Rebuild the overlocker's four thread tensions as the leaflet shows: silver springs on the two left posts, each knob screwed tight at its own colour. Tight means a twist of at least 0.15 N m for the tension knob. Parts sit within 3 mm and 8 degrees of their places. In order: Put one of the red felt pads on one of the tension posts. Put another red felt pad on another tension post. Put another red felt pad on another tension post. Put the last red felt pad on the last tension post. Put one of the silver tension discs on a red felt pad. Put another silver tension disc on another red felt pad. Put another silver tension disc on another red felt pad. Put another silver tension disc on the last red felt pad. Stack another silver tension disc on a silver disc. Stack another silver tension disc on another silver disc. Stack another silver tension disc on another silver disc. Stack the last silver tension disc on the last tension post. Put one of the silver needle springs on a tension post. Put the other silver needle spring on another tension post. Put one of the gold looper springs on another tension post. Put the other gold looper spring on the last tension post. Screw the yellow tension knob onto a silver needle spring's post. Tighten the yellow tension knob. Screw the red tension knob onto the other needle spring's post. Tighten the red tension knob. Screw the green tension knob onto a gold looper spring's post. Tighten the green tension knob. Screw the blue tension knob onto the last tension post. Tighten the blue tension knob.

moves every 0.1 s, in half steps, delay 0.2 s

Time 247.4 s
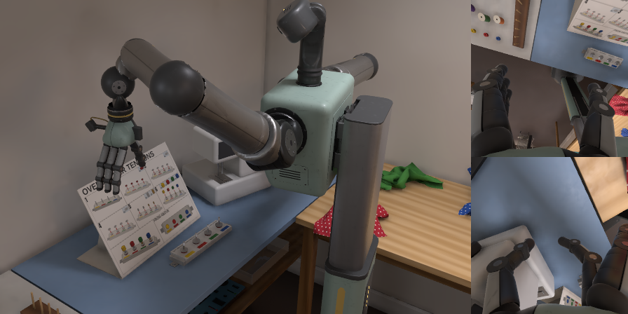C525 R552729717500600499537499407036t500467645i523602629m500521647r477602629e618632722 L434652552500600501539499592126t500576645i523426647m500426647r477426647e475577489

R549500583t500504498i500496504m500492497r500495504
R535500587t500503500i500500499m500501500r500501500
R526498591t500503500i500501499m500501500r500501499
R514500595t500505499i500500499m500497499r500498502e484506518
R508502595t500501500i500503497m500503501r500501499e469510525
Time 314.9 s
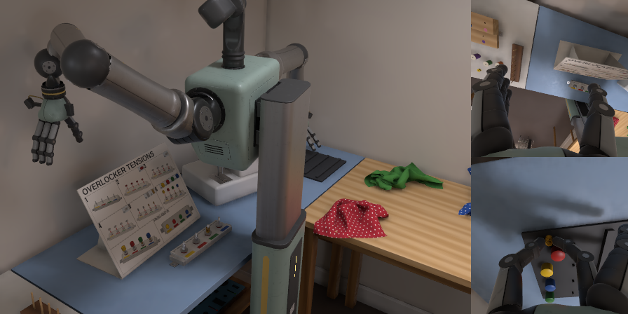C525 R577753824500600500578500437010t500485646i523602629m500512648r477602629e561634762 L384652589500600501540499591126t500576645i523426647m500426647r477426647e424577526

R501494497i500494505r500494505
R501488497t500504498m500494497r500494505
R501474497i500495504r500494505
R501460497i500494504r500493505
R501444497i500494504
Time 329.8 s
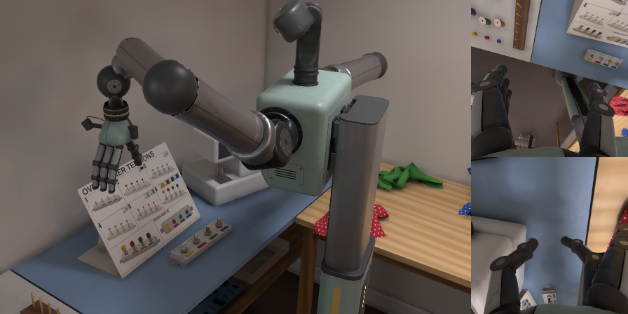C525 R559729725500600499579500439037t500472645i523602630m500527647r477601631e625628715 L432652553500600501540499592126t500576645i523426647m500426647r477426647e471577490

R537502617
R537506617e472506526
R535506616e467510530
R535508616e453506537
R534510614e445510543
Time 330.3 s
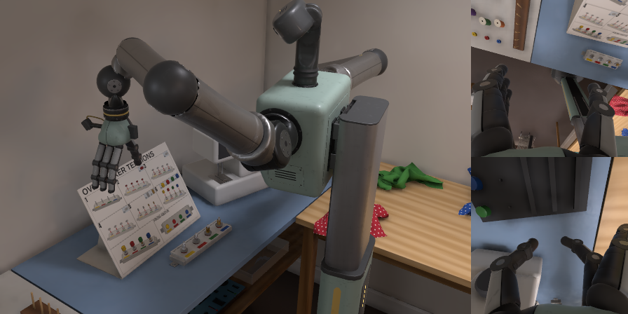C525 R572730757500600499579499439037t500472645i523602630m500527647r477601631e623627716 L432652553500600501540499592126t500576645i523426647m500426647r477426647e471577490

R533508612
R530508601
R524508583504498498500
R517508558
R512510532502500499500
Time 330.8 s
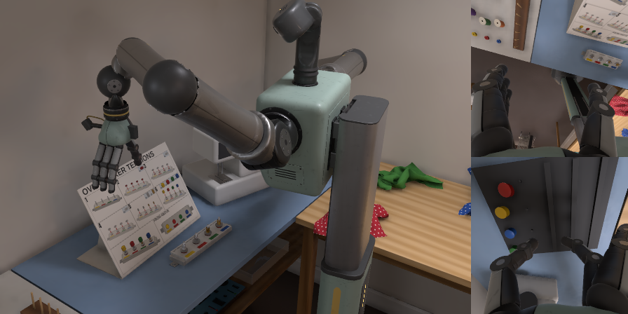C525 R580733788499600499579500439037t500472645i523602630m500527647r477601631e606630727 L432652553500600501540500592126t500576645i523426647m500426647r477426647e471577490

R507508515
R504504505
hold
hold
hold
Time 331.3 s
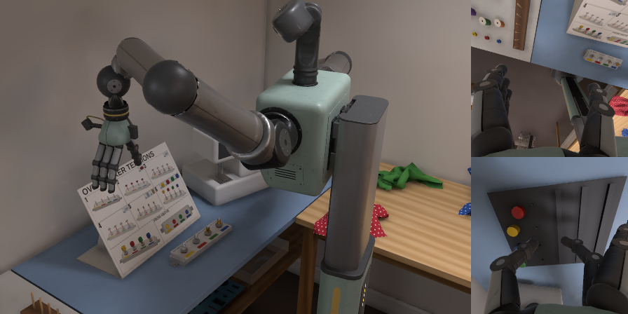C525 R583736798500600500580500440037t500472645i523602630m500527647r477601631e597633731 L432652553500600501540499592126t500576645i523426647m500426647r477426647e471577490

hold
hold
R499496494
hold
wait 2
B501500500
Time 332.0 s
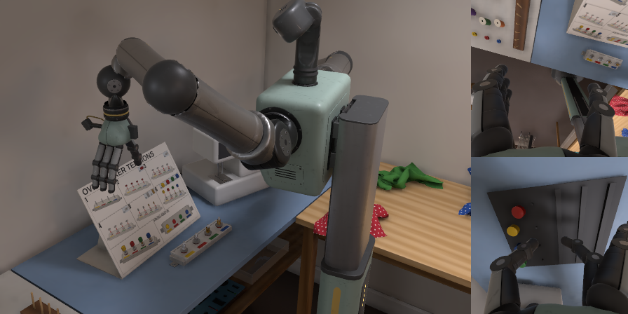C525 R583736797500600500580500440037t500472645i523602630m500527647r477601631e597633731 L432652553500600501540500592126t500576645i523426647m500426647r477426647e471577490

B508498500
B522494501
B534491501
B540490501
B538490501
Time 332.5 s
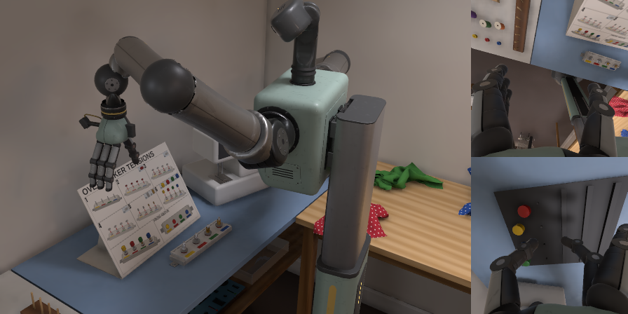C525 R577735802499600500580501440037t500472645i523602630m500527647r477601631e590633737 L426652557499600501540499592126t500576645i523426647m500426647r477426647e465577496

B529492501
B514496500
hold
hold
R504494494
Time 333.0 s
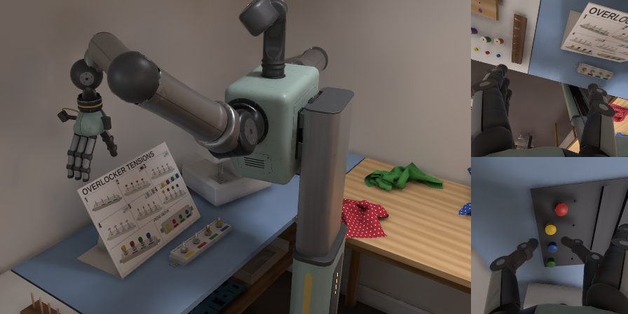C525 R565736812500600500580499440037t500472645i523602630m500527647r477601631e581632744 L414653567500600500540500592126t500576645i523426647m500426647r477426647e455578502

hold
hold
hold
hold
hold
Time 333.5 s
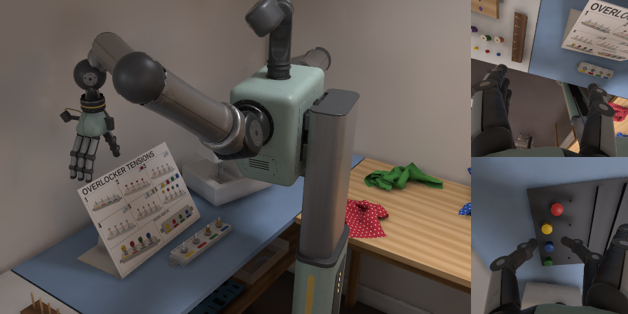C525 R565736811500600500580500440037t500472645i523602630m500527647r477601631e580633745 L415653566500600500540500592126t500576645i523426647m500426647r477426647e455577503

hold
R498510496
R493526499
R490538498
R494542496
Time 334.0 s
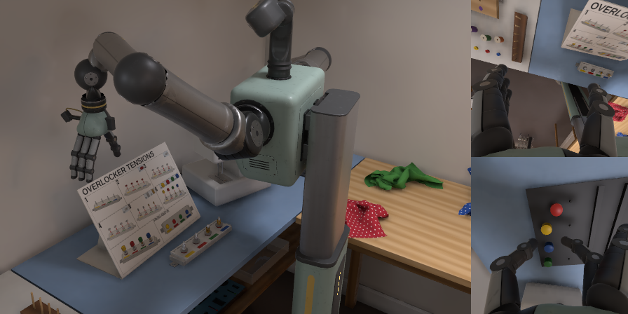C525 R565737811500600500580500440037t500472645i523602630m500527647r477601631e580633745 L416652565500600501540499592126t500576645i523426647m500426647r477426647e455577503

R498532496
R501518497
R503508497
hold
hold
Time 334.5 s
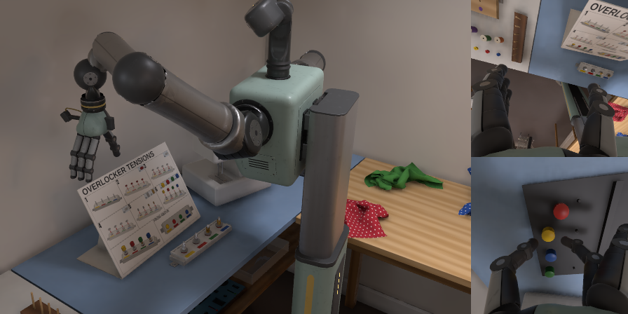C525 R564746811500600500580500440037t500472645i523602630m500527647r477601631e575636746 L415652566500600501540499592126t500576645i523426647m500426647r477426647e455577503

hold
hold
hold
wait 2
R498508496
R496518495500502500500
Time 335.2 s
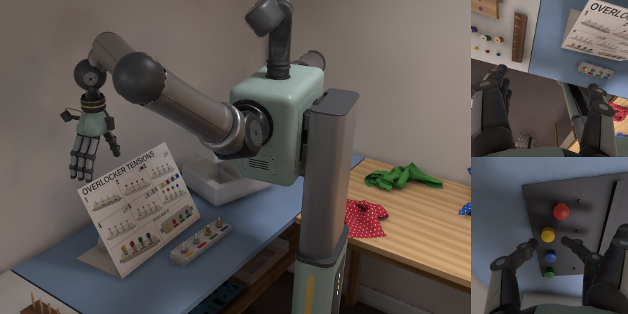C525 R564746811500600500580500440037t500472645i523602630m500527647r477601631e575636746 L415652566500600501540500592126t500576645i523426647m500426647r477426647e455577503

R496522495
R498522496
R501516497
R501510497
hold
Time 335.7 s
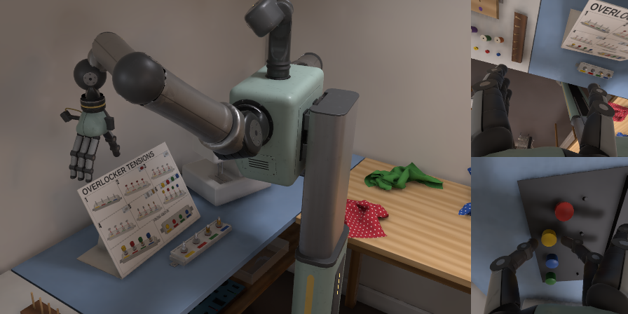C525 R563752810500600500580500439037t500472645i523602630m500527647r477601631e573638746 L415652566500600501540499592126t500576645i523426647m500426647r477426647e455577503

hold
hold
Rt500504500m500495500r500502498
Rt500505500m500494500
Rt500505500m500494500
Rt500505500m500494500
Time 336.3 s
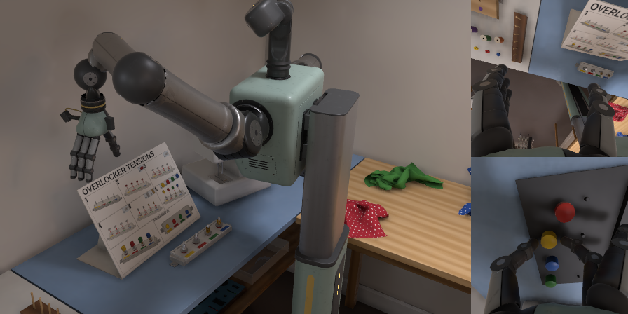C525 R563753810500600500579500439034t500473645i523602630m500525647r477600631e572639746 L415652566500600501540499592126t500576645i523426647m500426647r477426647e455577503

Rt500505500m500494500
Rt500505500m500494499
Rt500502499m500495498r500502498
Rt500505498i500498502m500490496r500500499
Rt500508497i500494505m500486494r500496503
Ri500492506m500487495r500494505
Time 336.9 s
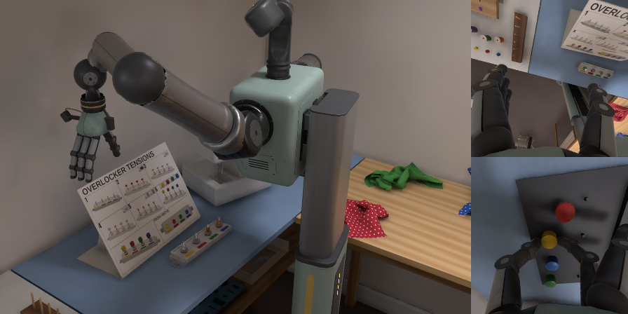C525 R563753810500600500579500439023t500478645i523602630m500519647r477600632e572639746 L415652566500600501540499592126t500576645i523426647m500426647r477426647e455577503

R501496497t500509497i500493506r500495504
R501492497i500494505r500497502
R501480497i500493504r500497502
R501466497
R501450497i500497502r500497502
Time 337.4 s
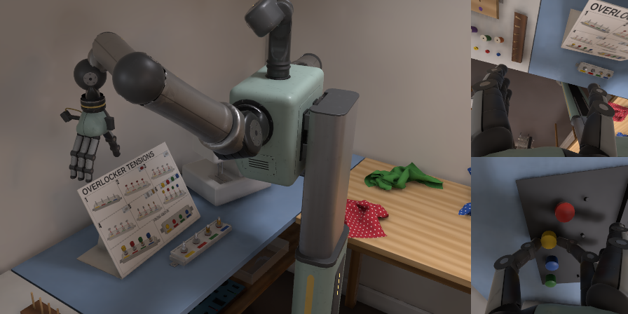C525 R563753810500600500580500439021t500478645i523594636m500517646r477592638e572639746 L415652566500600501540500592126t500576645i523426647m500426647r477426647e455577503

R501434497
R503438497
R501454497
R499474498
hold
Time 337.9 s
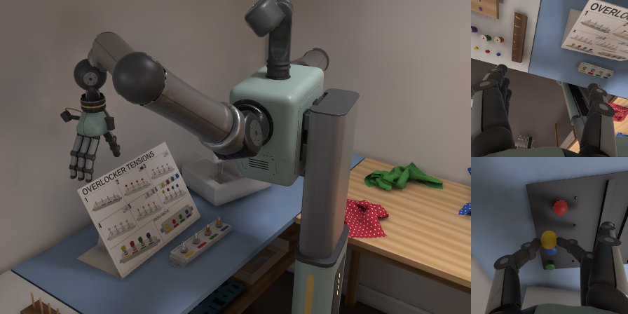C525 R563738810500600500580500439021t500478645i523586642m500518646r477588641e579633745 L415652566500600501540500592126t500576645i523426647m500426647r477426647e455577503

hold
R501498497
hold
B496501500
B484504500
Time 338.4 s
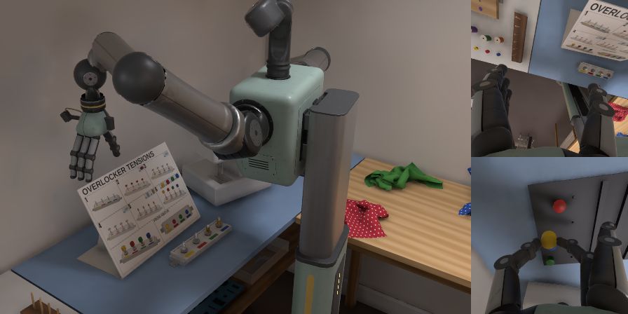C525 R563736810500600500580500439021t500478645i523587642m500518646r477588641e580633745 L415652566500600501540500592126t500576645i523426647m500426647r477426647e455577503

B469508499
B458511498
B457512498
B463510499
B478506500
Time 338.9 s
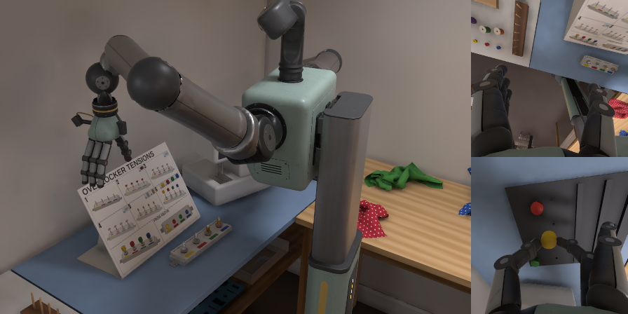C525 R578736799500600500579500439021t500478645i523587642m500518646r477588641e595632733 L429652555499600501540499591126t500576645i523426647m500426647r477426647e469578492

hold
hold
hold
hold
hold
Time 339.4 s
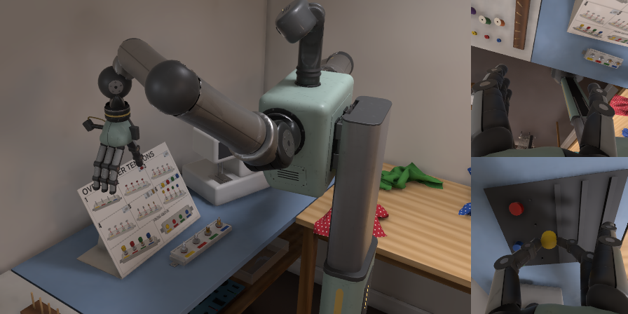C525 R581737796500600500579500439021t500478645i523587642m500518646r477588641e597633730 L432653553500600500540500592126t500576645i523426647m500426647r477426647e472577490

hold
hold
hold
hold
hold
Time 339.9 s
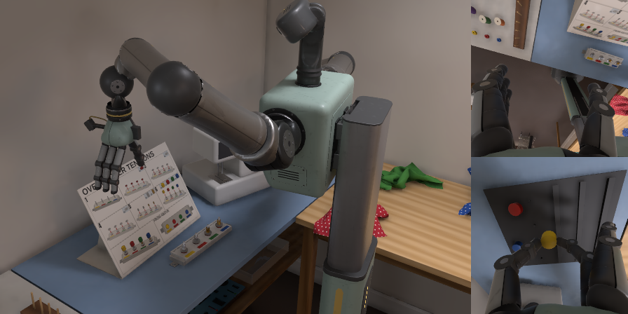C525 R582736795500600500579500439021t500478645i523587641m500518646r477588641e598633730 L433652552499600501540499591126t500576645i523426647m500426647r477426647e473577489

R499484483
R495474465501496502500
R488474435500486500500
R478480407500476500500
R469486391500466500500
